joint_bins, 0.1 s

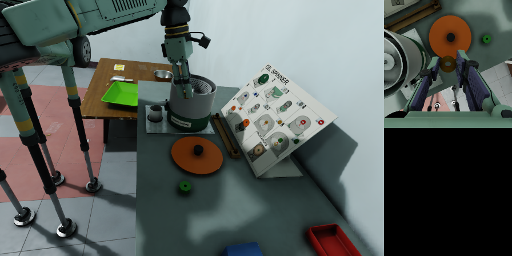R joints 78 107 -61 121 -77 95 56, 643 -92 234, 32 -8 -95, -13 -99 4, 30. Torso joints 582. Base. Camera 679 -647 505, 1 80 -59, 98 12 17

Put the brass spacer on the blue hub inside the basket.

116 125 129 128 127 130 129 44 127 128 128 128
